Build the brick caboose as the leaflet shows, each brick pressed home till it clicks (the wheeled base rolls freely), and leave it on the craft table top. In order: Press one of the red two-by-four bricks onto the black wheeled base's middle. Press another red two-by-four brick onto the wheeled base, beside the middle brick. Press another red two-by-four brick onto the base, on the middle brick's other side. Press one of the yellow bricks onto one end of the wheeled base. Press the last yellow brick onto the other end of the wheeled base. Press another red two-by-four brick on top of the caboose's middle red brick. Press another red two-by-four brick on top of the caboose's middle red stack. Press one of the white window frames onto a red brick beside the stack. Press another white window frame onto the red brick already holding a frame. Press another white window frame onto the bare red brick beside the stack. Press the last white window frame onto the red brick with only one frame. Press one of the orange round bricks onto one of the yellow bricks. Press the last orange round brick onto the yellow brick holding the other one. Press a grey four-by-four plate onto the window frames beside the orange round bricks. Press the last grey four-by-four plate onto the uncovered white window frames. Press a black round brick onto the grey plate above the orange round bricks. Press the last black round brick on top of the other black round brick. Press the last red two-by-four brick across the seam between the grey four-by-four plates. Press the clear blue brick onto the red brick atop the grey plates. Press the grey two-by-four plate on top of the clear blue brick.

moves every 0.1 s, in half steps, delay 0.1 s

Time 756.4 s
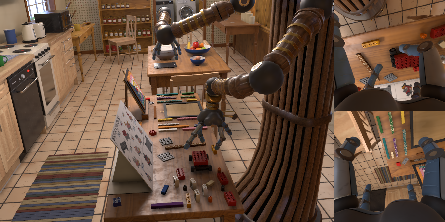C523 R495630809500600500417500444195t500390679i609500679m500609679r391500679e496577706 L542688590492600494557500418074t500549678i645500659m500456678r356500659e578580501

L515502521500524503500t500499501
L517502520501524502500
L515502518500524500500
L514502520498524501500
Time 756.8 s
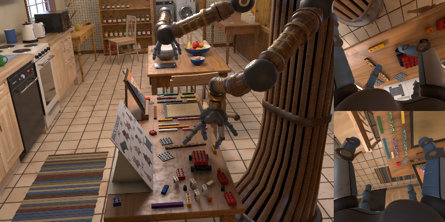C523 R495630809500600500417500444195t500390679i609500679m500609679r391500679e496577706 L545689595490599496539500408077t500548679i646500657m500452679r354500657e573579504

L515502521500524503500
L515502521500524503500
L514502520500524503500
L513502518501522502500
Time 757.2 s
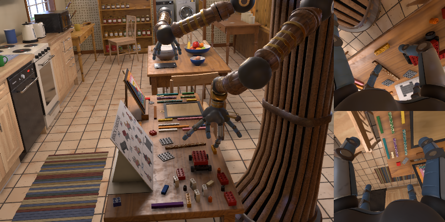C523 R495630809500600500417500444195t500390679i609500679m500609679r391500679e496577706 L548690600487599497521500402077t500548679i646500657m500452679r354500657e569577508

L514502517500520500500
L512502514498516501500e482492515
L510502510500512503500e485492513
L506502505501508502500e492496506
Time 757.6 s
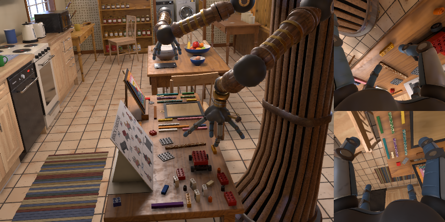C523 R495630809500600500417500444195t500390679i609500679m500609679r391500679e496577706 L550690603486599498508499400077t500548679i646500657m500452679r354500657e566576511

L505500504500504500500
L503498500500502500500
hold
hold
